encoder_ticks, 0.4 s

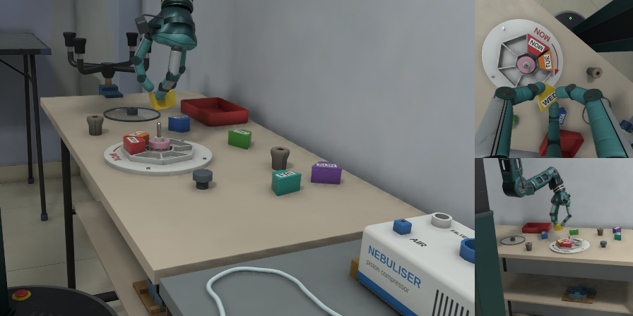R joints -17 0 100 -34 -97 -120, 345 24 121, -27 -3 -96, -59 80 14, 25, tips 0 -25 152, 10 6 147, -22 13 152. Torso joints 812. Base. Camera 666 -1003 338, -14 94 -31, 98 16 5
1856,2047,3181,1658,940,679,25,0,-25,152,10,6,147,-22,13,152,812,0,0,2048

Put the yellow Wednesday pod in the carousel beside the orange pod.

1867,2085,3040,1666,1036,526,11,0,-16,148,10,5,147,-9,6,146,812,0,0,2048
